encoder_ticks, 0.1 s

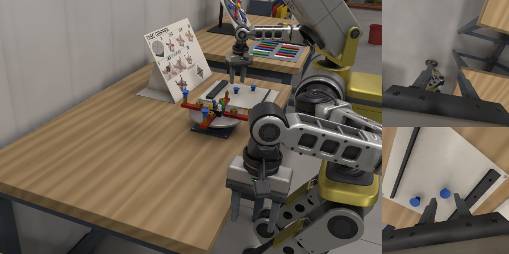R joints 111 75 -115 93 -85 86 61, 422 -442 69, 0 0 -100, 70 71 0, 42. L joints 82 137 -68 115 -77 103 -108, 107 548 162, 0 -1 -100, 100 1 0, 61. Torso joints 336. Base. Camera 12 1158 662, 32 -83 -45, -92 -38 5
3316,2901,745,3106,1082,3027,2744,42,2985,3604,1273,3361,1168,3216,815,61,336,0,0,2048

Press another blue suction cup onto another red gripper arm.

3301,2904,741,3113,1076,3008,2748,42,2985,3604,1273,3361,1168,3216,815,61,336,0,0,2048
